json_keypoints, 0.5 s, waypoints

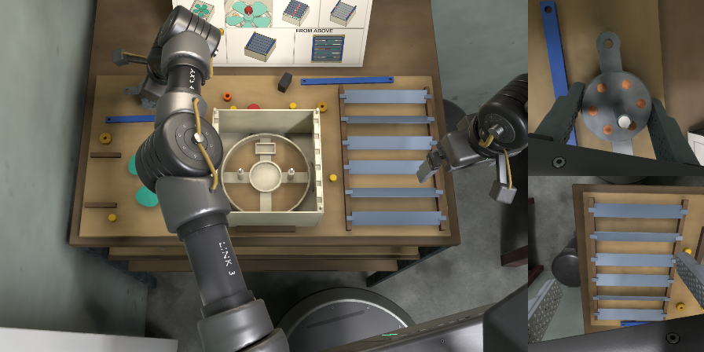R 355 -126 256, 0 0 -100, 0 100 0, 110. L 731 349 46, 20 32 -93, 85 -53 0, 59. Base. Camera 168 260 1045, 30 -9 -95, -25 -97 1
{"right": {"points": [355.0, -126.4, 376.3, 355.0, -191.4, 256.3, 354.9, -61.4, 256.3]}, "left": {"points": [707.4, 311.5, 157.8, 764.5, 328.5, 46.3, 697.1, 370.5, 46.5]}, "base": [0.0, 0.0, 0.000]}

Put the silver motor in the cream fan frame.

{"right": {"points": [355.3, -125.5, 376.8, 355.3, -190.5, 256.8, 355.2, -60.5, 256.8]}, "left": {"points": [689.7, 297.9, 227.6, 742.8, 317.4, 116.2, 683.9, 354.5, 116.4]}, "base": [0.5, 0.0, 0.000]}
